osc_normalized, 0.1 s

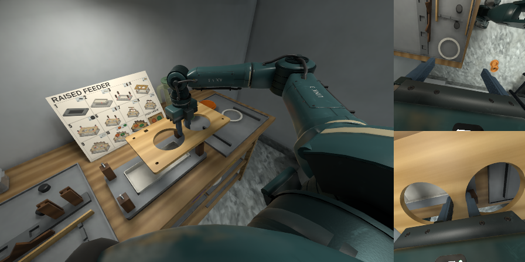R 483 -242 157, -1 -1 -100, 18 -98 1, 29. L 243 410 281, 1 0 -100, -98 -18 -1, 110. Base. Head -34 42. Camera 99 -47 536, 62 -41 -67, -56 -83 0

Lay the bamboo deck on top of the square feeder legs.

[-0.009, 0.148, 0.006, 0.000, 0.000, 0.000, 1.00, 0.000, 0.000, 0.000, 0.000, 0.000, 0.000, -1.00, 0.000, 0.000, 0.000, 0.000, 0.000]
